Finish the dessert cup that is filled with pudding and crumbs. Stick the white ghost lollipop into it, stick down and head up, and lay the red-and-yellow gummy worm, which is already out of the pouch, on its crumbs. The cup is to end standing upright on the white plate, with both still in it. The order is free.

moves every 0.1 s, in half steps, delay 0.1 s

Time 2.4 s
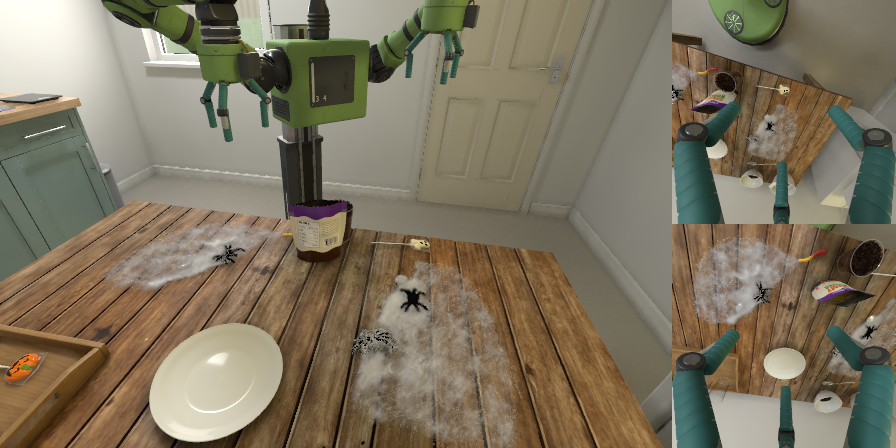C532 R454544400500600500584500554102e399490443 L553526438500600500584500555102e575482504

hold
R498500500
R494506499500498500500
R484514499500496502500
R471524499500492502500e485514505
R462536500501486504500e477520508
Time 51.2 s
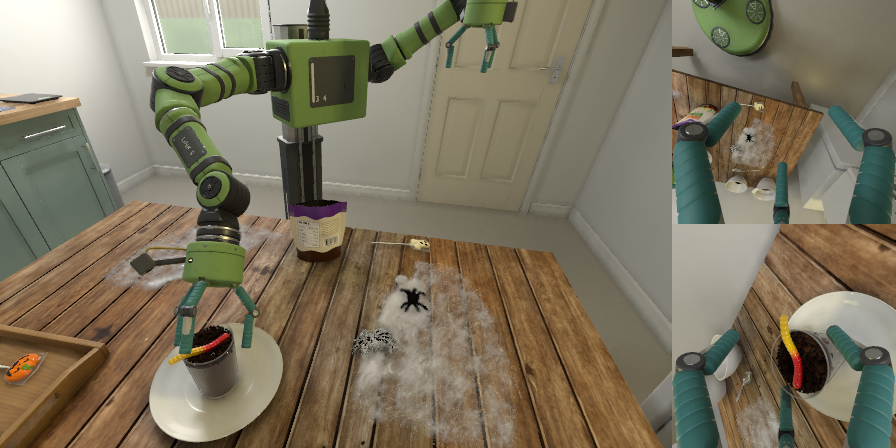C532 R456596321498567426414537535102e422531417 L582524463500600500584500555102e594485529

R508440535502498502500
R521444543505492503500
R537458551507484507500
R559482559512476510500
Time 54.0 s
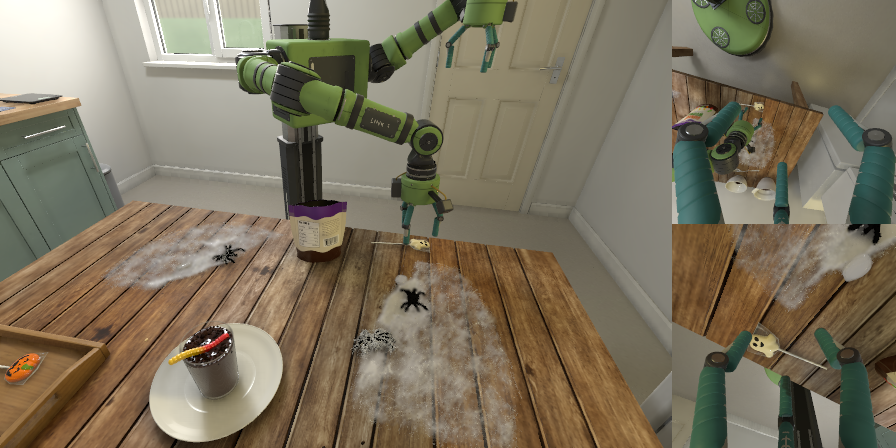C532 R550608413503600496442499419077e480529422 L582524463500600500584500555102e594485529

R534508531505486505500
R517504515502494502500
hold
hold
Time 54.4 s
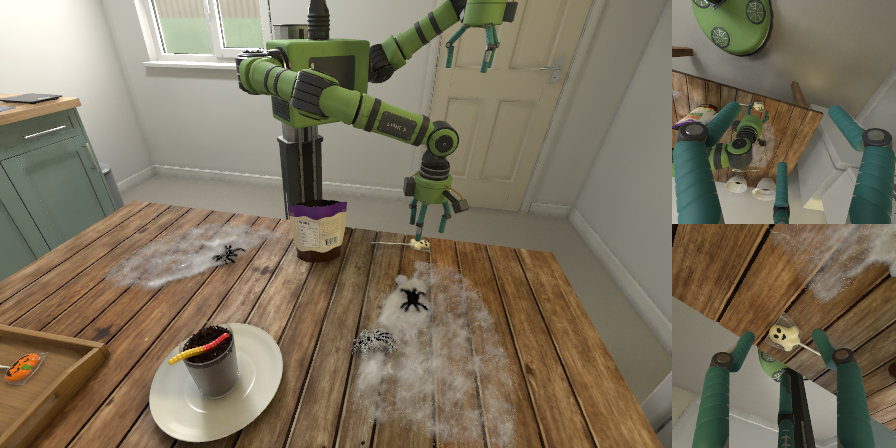C532 R556609419500600500449500414073e489532428 L582524463500600500584500555102e594485529

hold
hold
hold
hold
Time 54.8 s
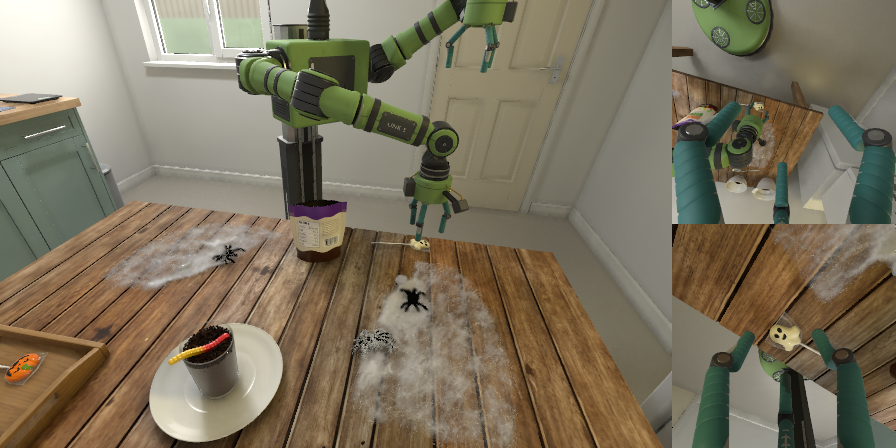C532 R556609419500600500449500414073e489532428 L582524463500600500584500555102e594485529

hold
hold
hold
hold
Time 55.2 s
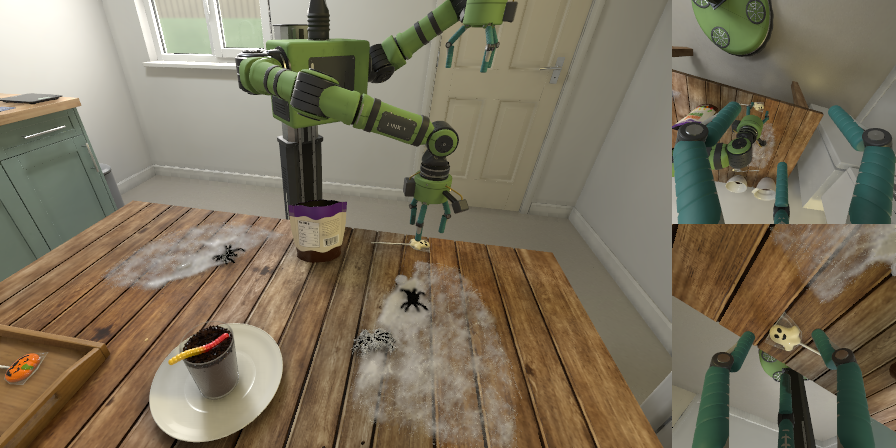C532 R556609419500600500449500414073e489532428 L582524463500600500584500555102e594485529

hold
hold
hold
hold
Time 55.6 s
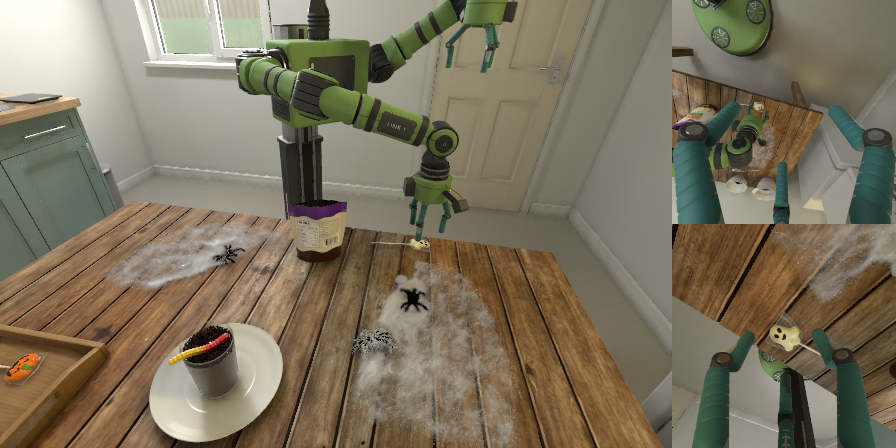C532 R556609419500600500449500414073e489532428 L582524463500600500584500555102e594485529

hold
hold
hold
hold
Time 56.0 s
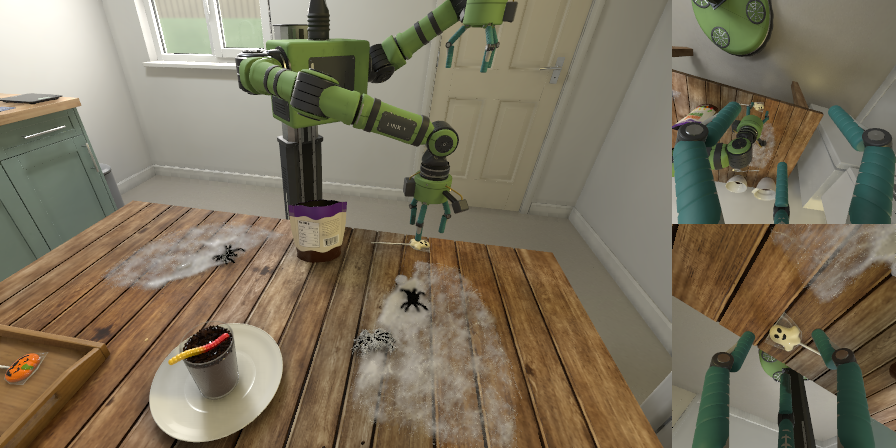C532 R556609419500600500449500414073e489532428 L582524463500600500584500555102e594485529

hold
hold
hold
hold
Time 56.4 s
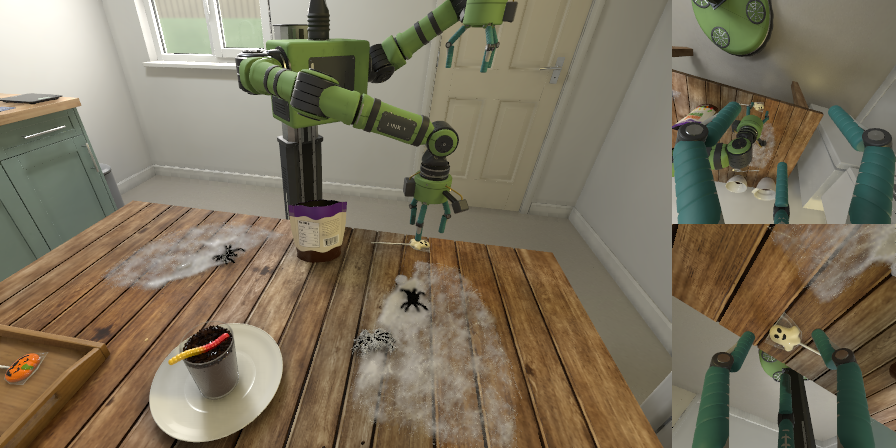C532 R556609419500600500449500414073e489532428 L582524463500600500584500555102e594485529

hold
hold
R500508500
R498516502500498500500
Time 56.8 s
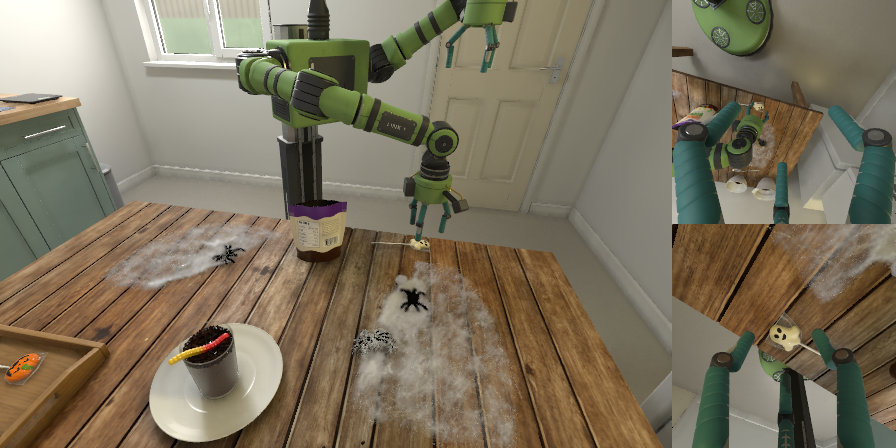C532 R556609419500600500449500414073e489532428 L582524463500600500584500555102e594485529

R498530502
R498538502
R498540502
R498534502
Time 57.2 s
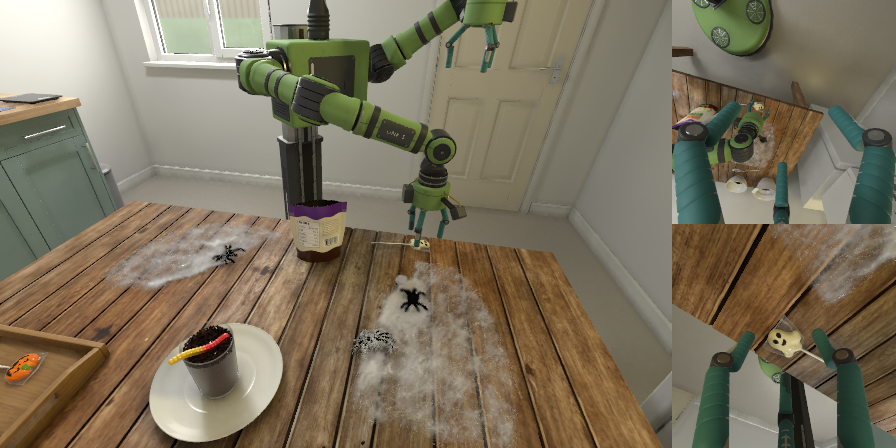C532 R556614419500600500450500413073e490535428 L582524463500600500584500555102e594485529

R500526500
R500518500
hold
R500504500
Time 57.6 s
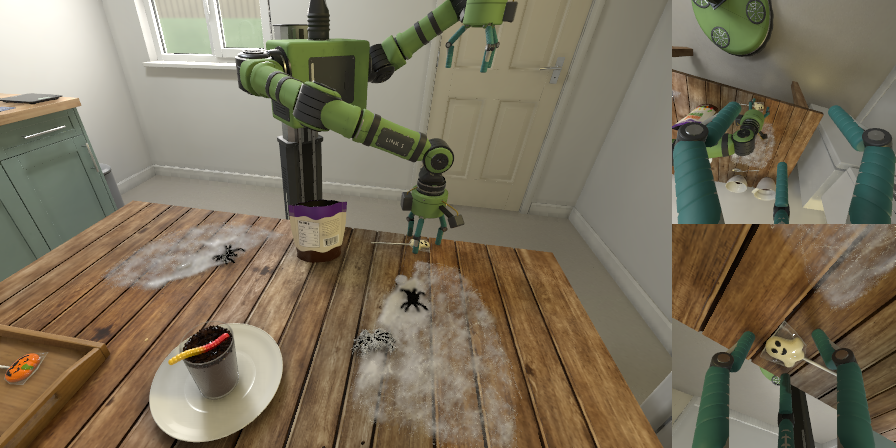C532 R556619419500600500450500414073e490539429 L582524463500600500584500555102e594485529

hold
R500500500500500500461
hold
hold
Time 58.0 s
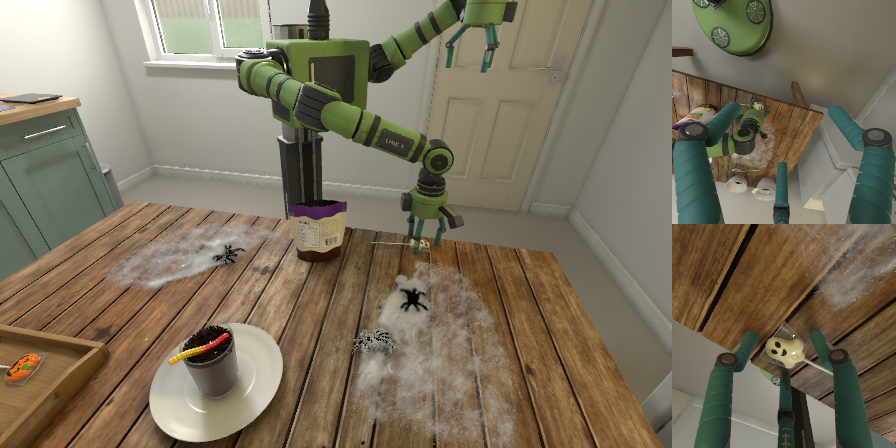C532 R556619419500600500450500413059e490539429 L582524463500600500584500555102e594485529

hold
hold
hold
hold
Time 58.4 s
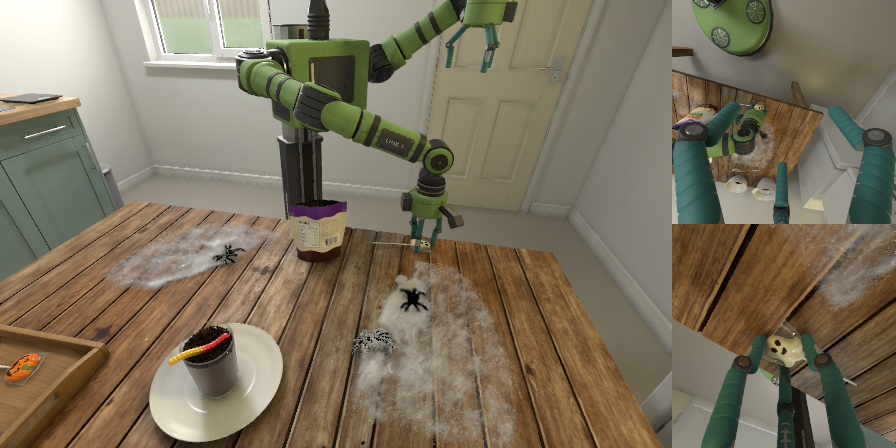C532 R556619419500600500450500413047e490539429 L582524463500600500584500555102e594485529

hold
hold
hold
hold
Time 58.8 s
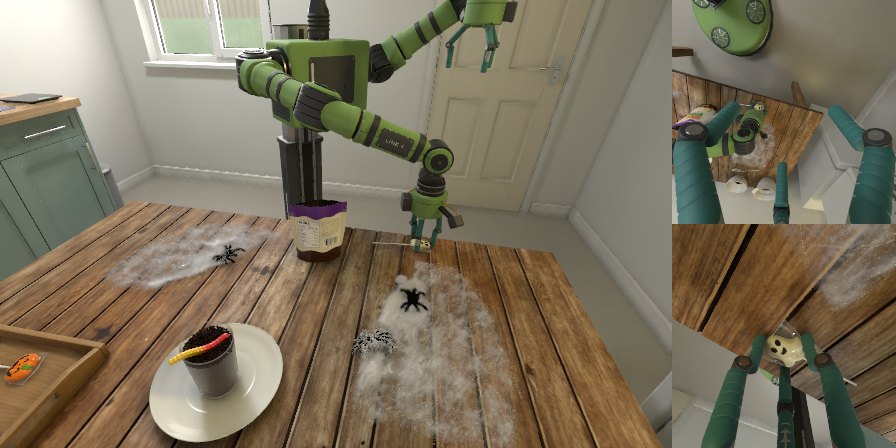C532 R556619419500600500450500414047e490539429 L582524463500600500584500555102e594485529

hold
hold
hold
hold
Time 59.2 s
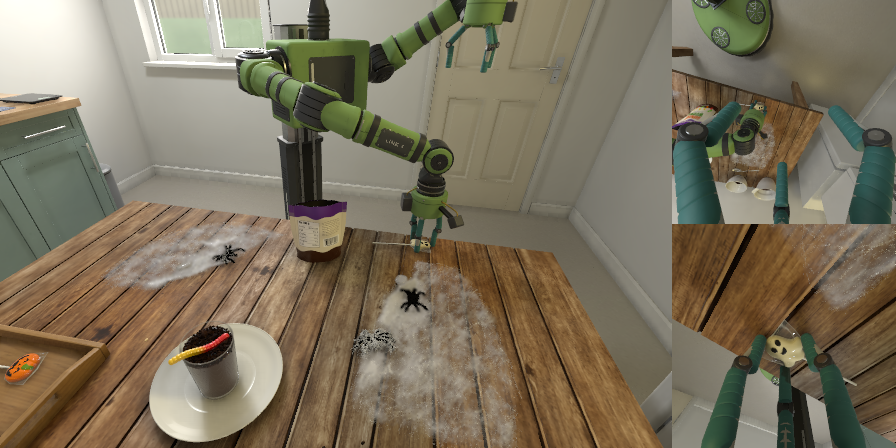C532 R556619419500600500450500414047e490539429 L582524463500600500584500555102e594485529

hold
hold
hold
hold
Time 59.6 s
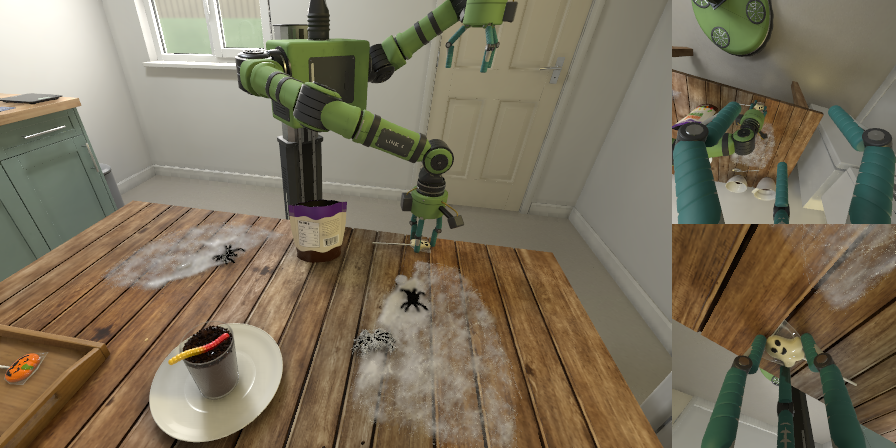C532 R556619419500600500450500414047e490539429 L582524463500600500584500555102e594485529

hold
hold
hold
hold
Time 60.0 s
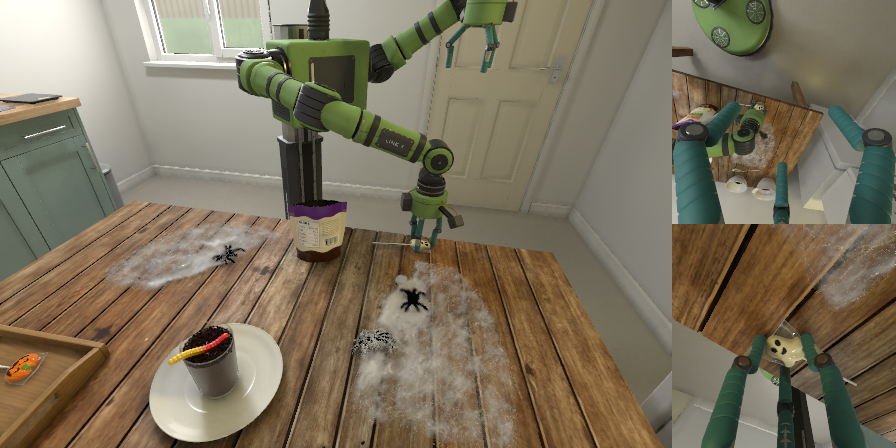C532 R556619419500600500450500414047e490539429 L582524463500600500584500555102e594485529

hold
hold
hold
hold
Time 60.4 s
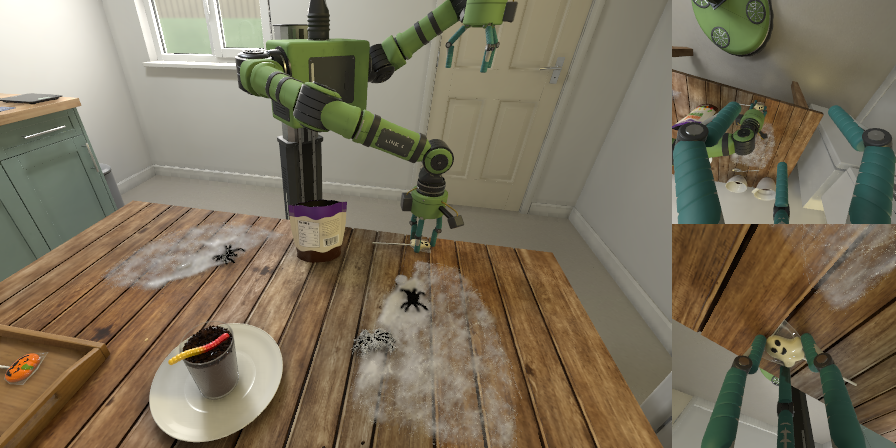C532 R556619419500600500450500414047e490539429 L582524463500600500584500555102e594485529

hold
hold
hold
hold
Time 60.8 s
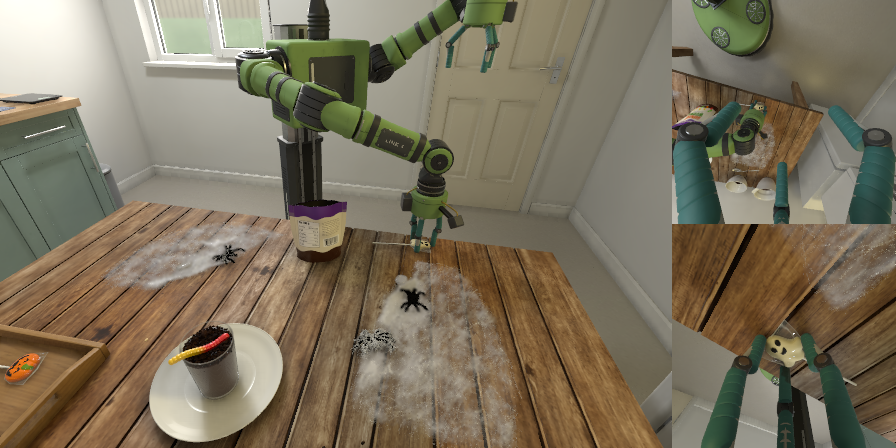C532 R556619419500600500450500414047e490539429 L582524463500600500584500555102e594485529

hold
hold
hold
R500492500
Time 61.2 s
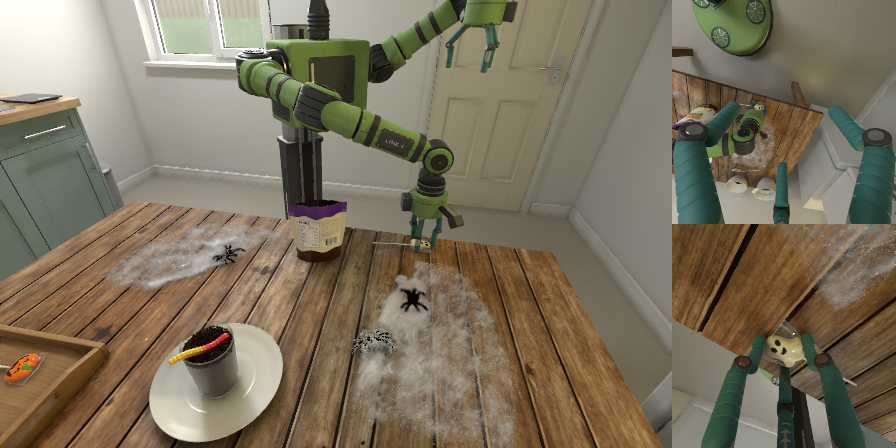C532 R556619419500600500450500414047e490539429 L582524463500600500584500555102e594485529

R500482498
R494466491498502498500
R487454482493504495500e472460476
R475442462488510488500e449446462
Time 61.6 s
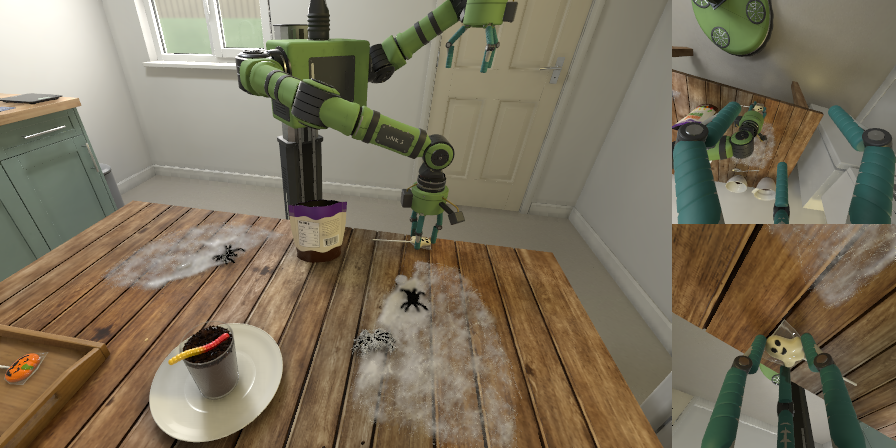C532 R555616419501600499449500414047e490537429 L582524463500600500584500555102e594485529

R462436445485516484500e430438457
R449434427480520479500e413438454
R442436419476522476500e402442458
R439438413473524474500e397450465
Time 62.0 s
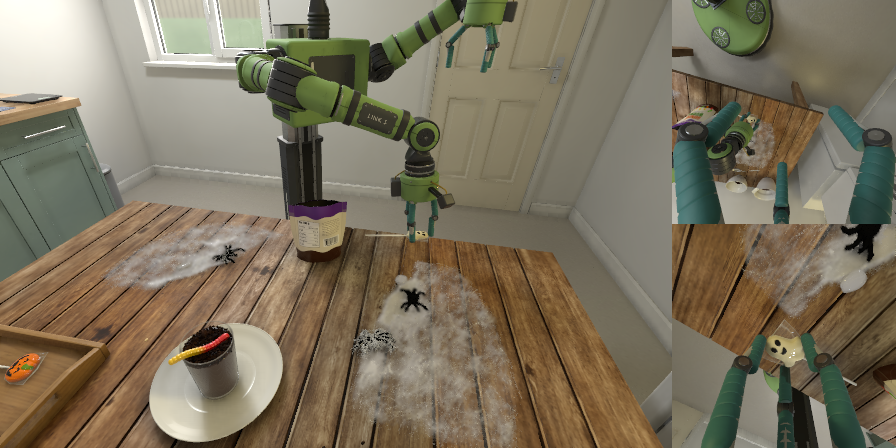C532 R548604408511599488441496419047e478527421 L582524463500600500584500555102e594485529

R440436411473526474500e398452475
R440434409473526474500e404460482
R438434409473524474500e405466488
R438436409473524474500e408474493
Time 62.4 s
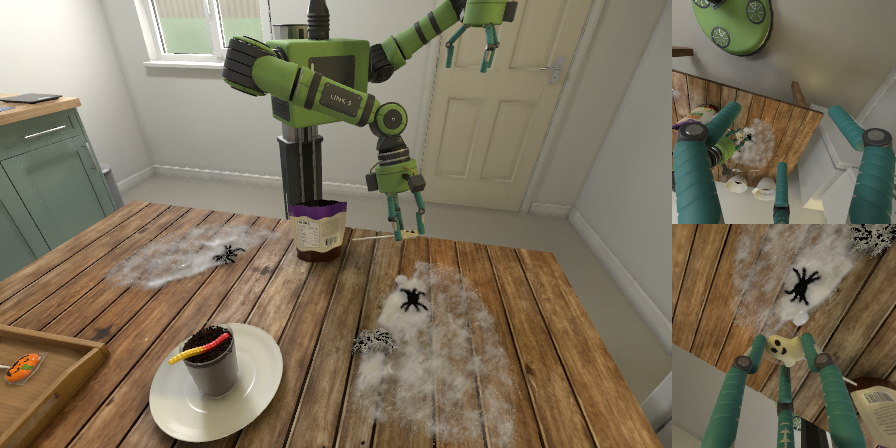C532 R537593392524592469428495431047e460518416 L582524463500600500584500555102e594485529

R438436411473524472500e408482497
R438436411473526472500e415490500
R436434409473526474500e419494503
R436434409473524474500e426498506
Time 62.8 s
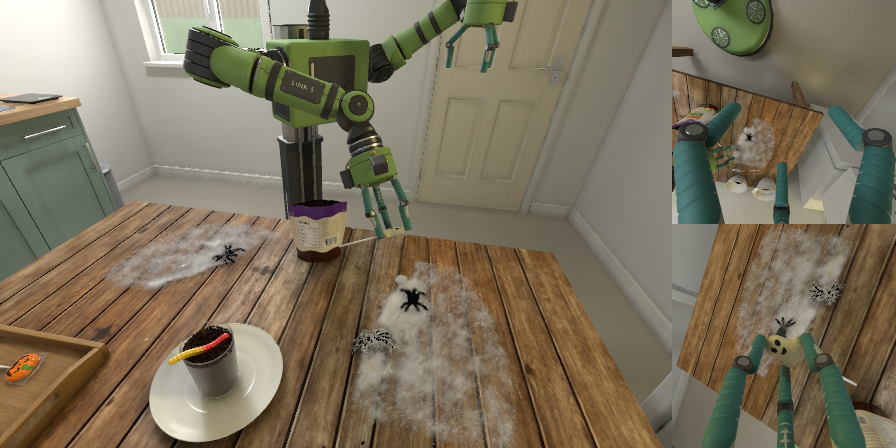C532 R526581376532580450418498443047e443514415 L582524463500600500584500555102e594485529

R436434409471524474500e431500510
R436434411471524472500
R436434411473526472500
R436432409473526472500
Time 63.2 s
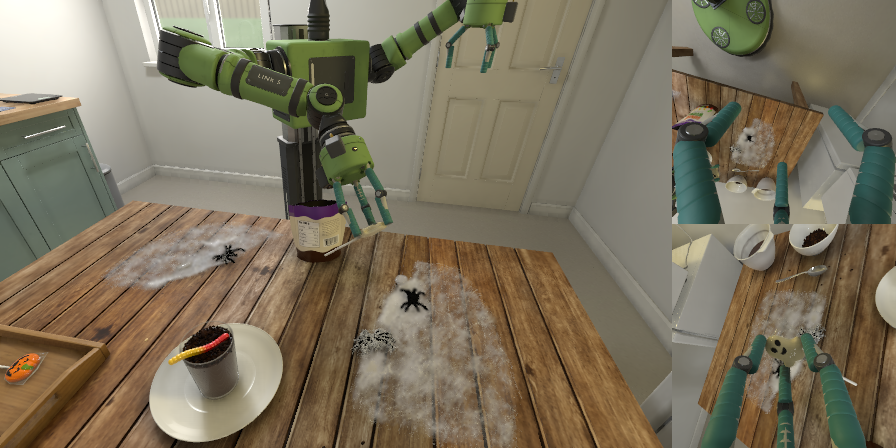C532 R515569359536564432410504456047e430514416 L582524463500600500584500555102e594486529

R434434410473526474500
R434436412471526474500
R431440416471524472500
R423454426471524472500
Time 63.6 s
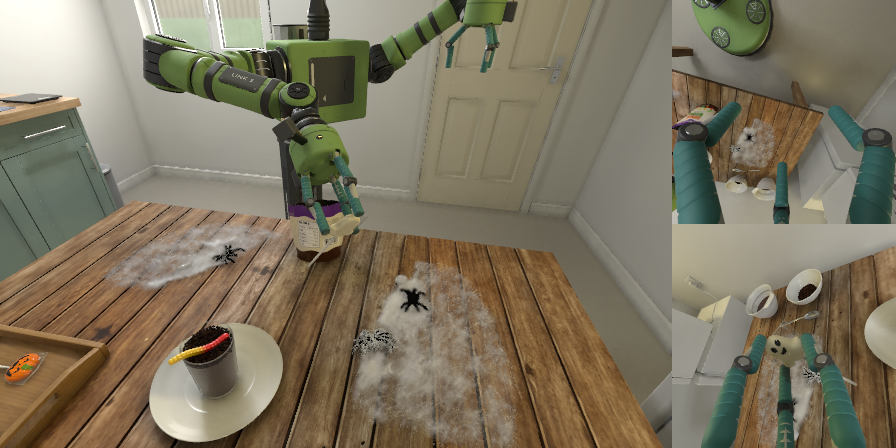C532 R503557343533546417406513470047e422517418 L582524463500600500584500555102e593486529

R410472436473524472500
R398492450473526472500
R388508462471526472500e447540521
R382520471471526474500
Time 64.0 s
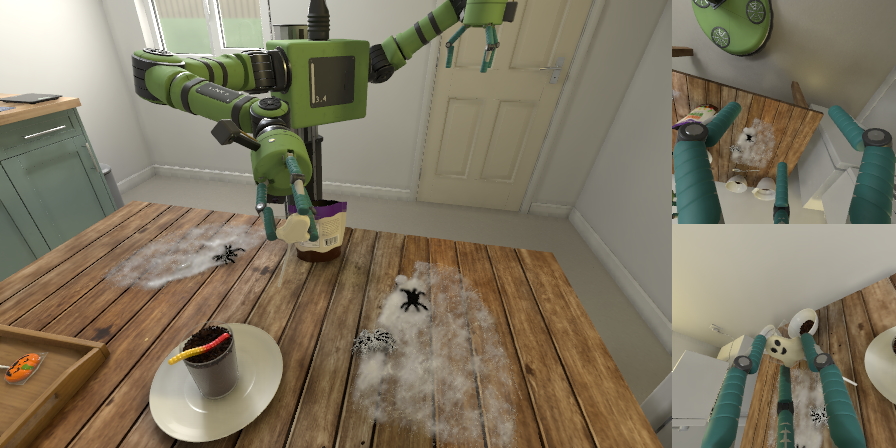C532 R486552332525526407405526482047e414523420 L582524463500600500584500555102e593486529

R380526476471524474500
R389524476476522476500
R403522480478520479500
R429514486483514485500
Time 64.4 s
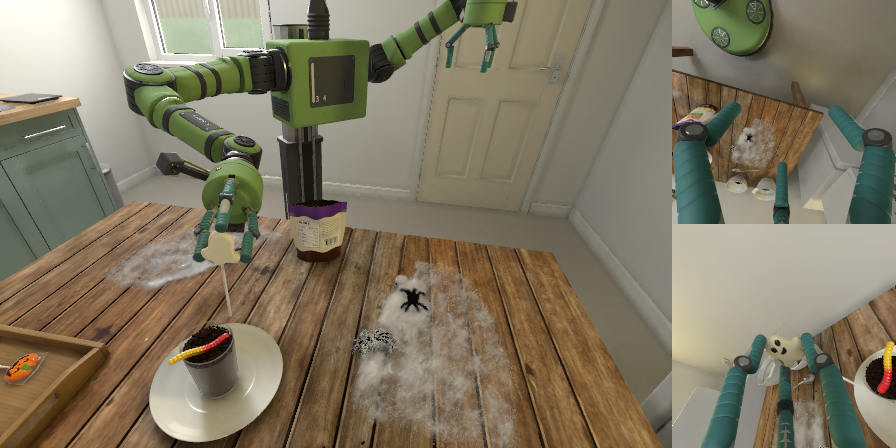C532 R465557327514507401408538490047e406530424 L582524463500600500584500555102e594485529

R452510492488510490500
R475504496
R489502498497504496500
hold
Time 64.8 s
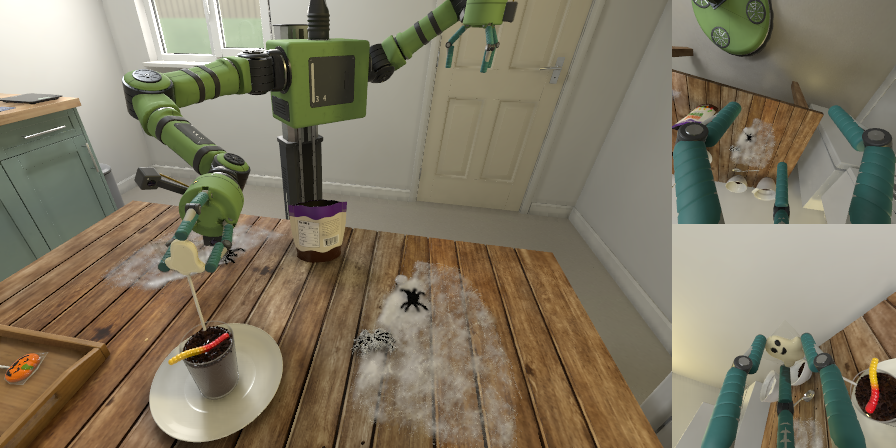C532 R457558326508500400410543493047e404533426 L582524463500600500584500555102e594485529

hold
hold
hold
hold
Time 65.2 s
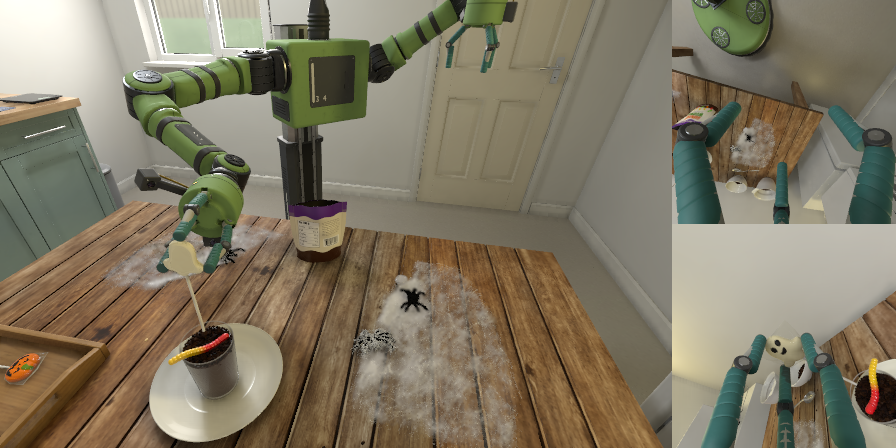C532 R457558325507499400410544493047e404533425 L582524463500600500584500555102e594485529

hold
hold
hold
hold
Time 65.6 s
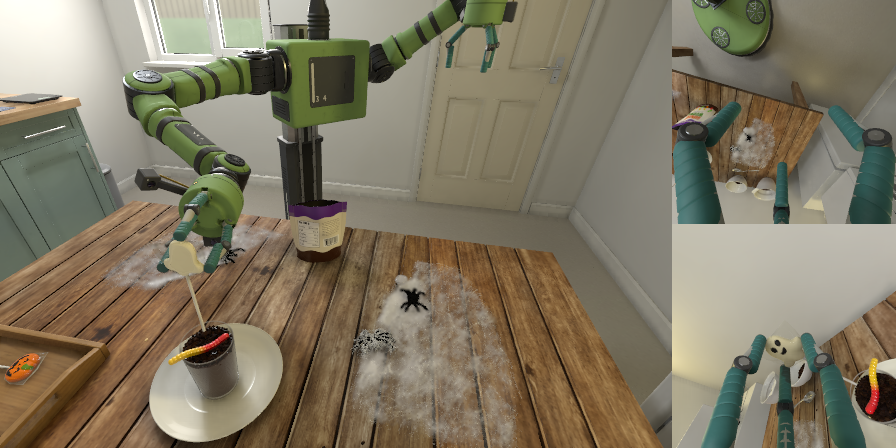C532 R457558325507499400410544493047e404533425 L582524463500600500584500555102e594485529

hold
hold
hold
hold
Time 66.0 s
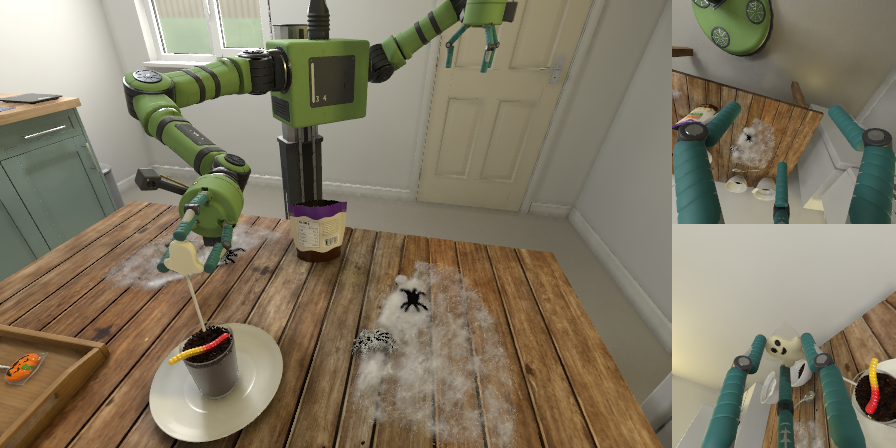C532 R457558325507499400410544493047e404533425 L582524463500600500584500555102e594485529

hold
hold
hold
hold
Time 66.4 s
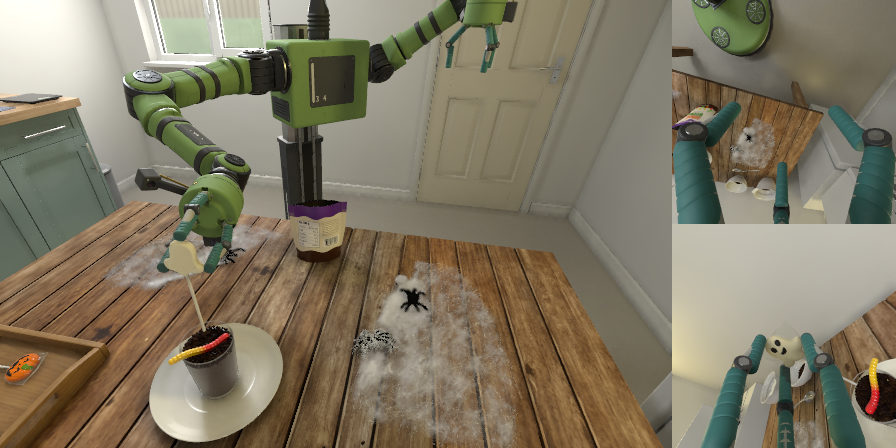C532 R457558325507499400410544493047e404533425 L582524463500600500584500555102e594485529

hold
hold
hold
hold
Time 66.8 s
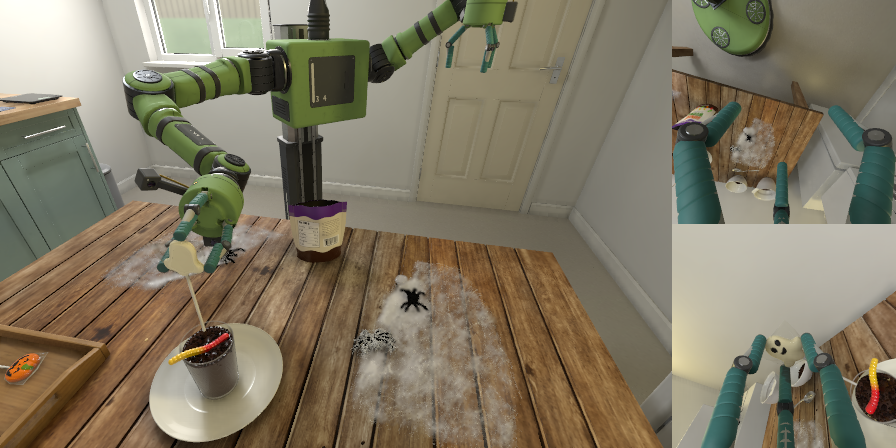C532 R457558325507499400410544493047e404533425 L582524463500600500584500555102e594485529

hold
hold
hold
R500504500
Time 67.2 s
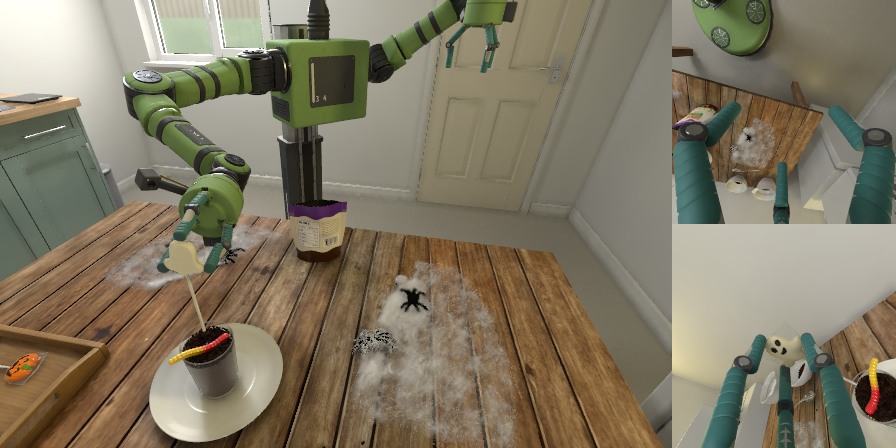C532 R457558325507499400410544493047e404533425 L582524463500600500584500555102e594485529

R500508500
R502516500497500496500
R504524501
R504532501497500494500
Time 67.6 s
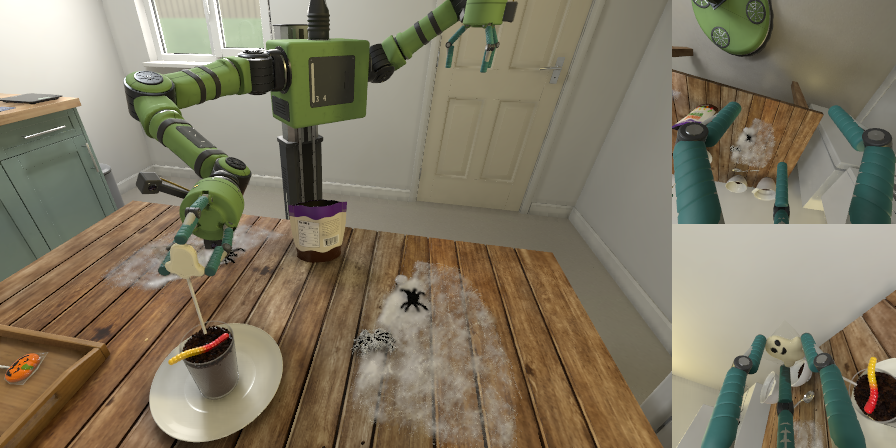C532 R457560325507499400411544493047e404534425 L582524463500600500584500555102e594485529

R504536499497500496500
R502540500497500496500
R502544500
R500548502e519512491
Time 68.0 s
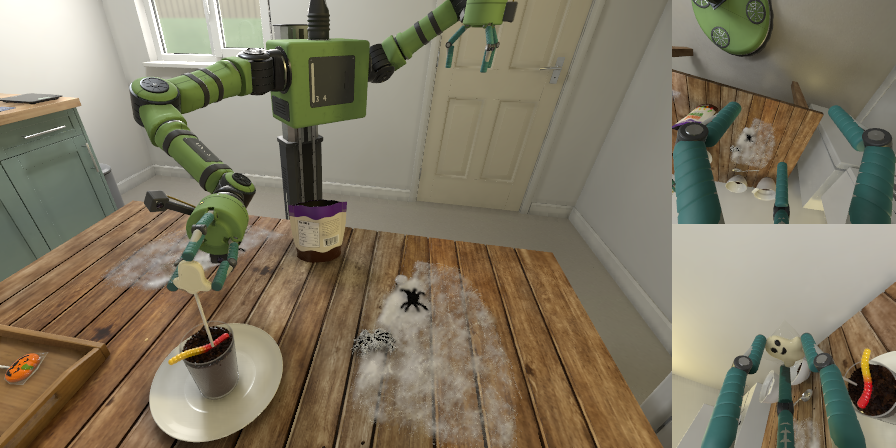C532 R458567326507497400412547492047e407537424 L582524463500600500584500555102e594485529

R500550500
R500550500
R500550500
R500548500
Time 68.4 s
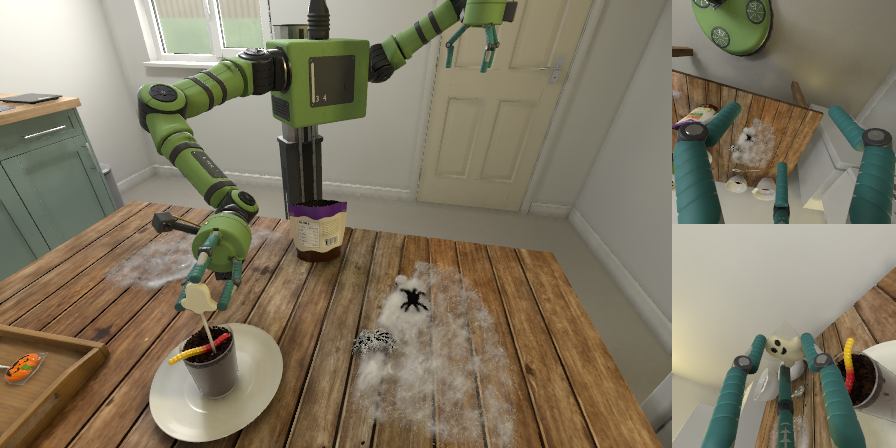C532 R458576326507496400412547492047e410539422 L582524463500600500584500555102e594485529

R500546500
R500542500
R500538502500500500505
R500528502
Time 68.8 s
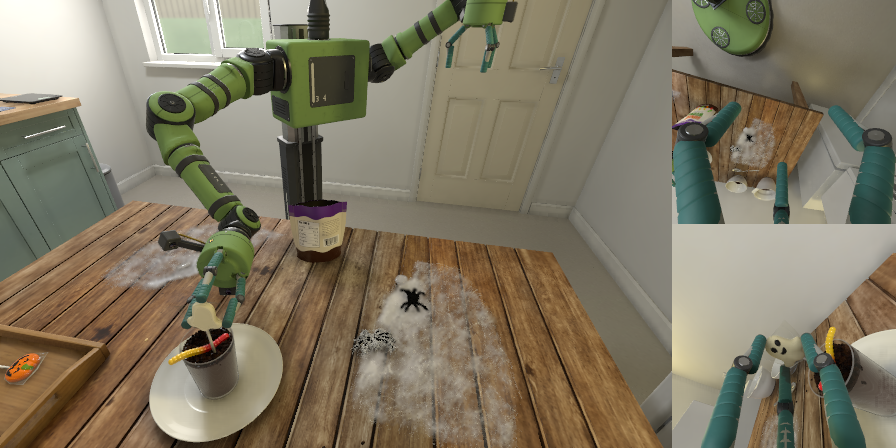C532 R458584325507496400412547492047e413544422 L582524463500600500584500555102e594485529

R500520500
hold
hold
hold
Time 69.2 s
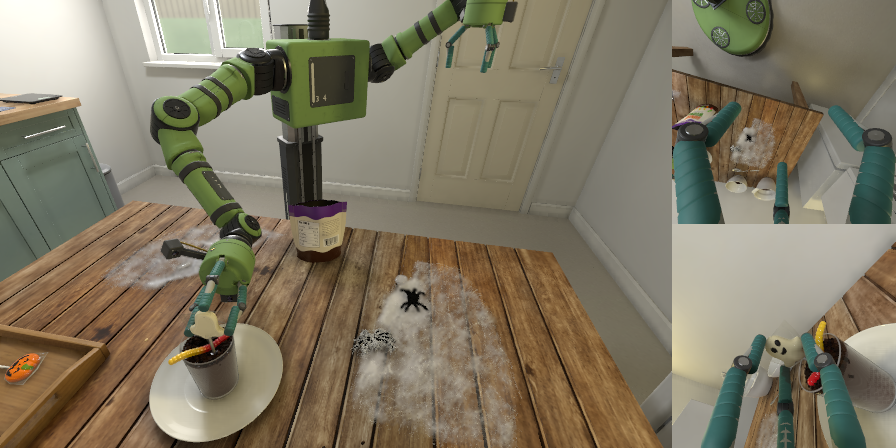C532 R458587326507496400412547492047e415546421 L582524463500600500584500555102e594485529

hold
hold
hold
hold
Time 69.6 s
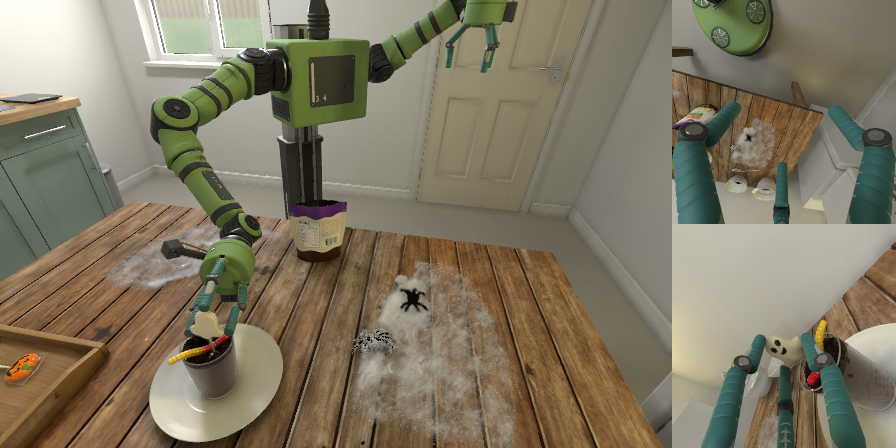C532 R458587326507496400412547492047e415546421 L582524463500600500584500555102e594485529

hold
hold
hold
hold
